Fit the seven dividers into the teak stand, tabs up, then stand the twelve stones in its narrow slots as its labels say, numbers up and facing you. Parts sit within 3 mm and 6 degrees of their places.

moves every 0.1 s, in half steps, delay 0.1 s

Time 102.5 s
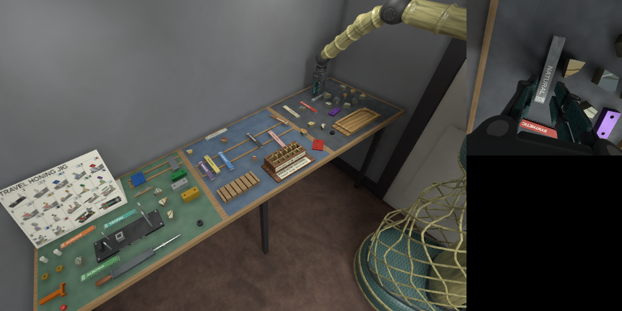C545 R622727612501600502560501420033e663589531

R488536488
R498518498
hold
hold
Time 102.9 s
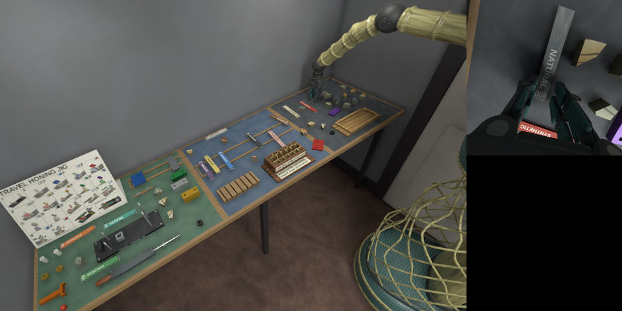C545 R618734609501600502560501420033e660595529

R509494504498500498505
R520478512
R534456524
R537442529
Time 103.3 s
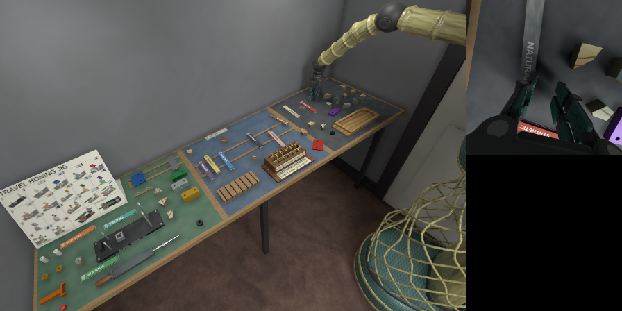C545 R619732610502600502560500420038e661594530

R532448524
R522466516
R509484506
hold
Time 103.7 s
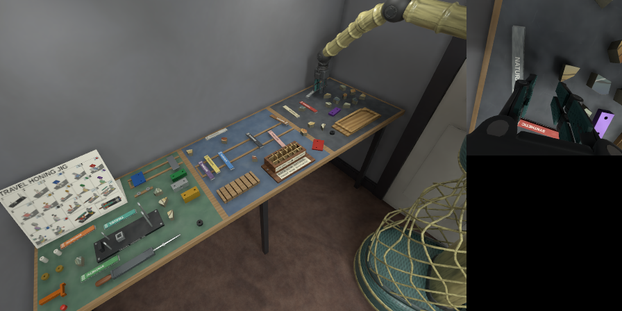C545 R626722615502600502560500420038e666585533

hold
R491496515500496500500
R480494531500490500500
R467498549502482500500
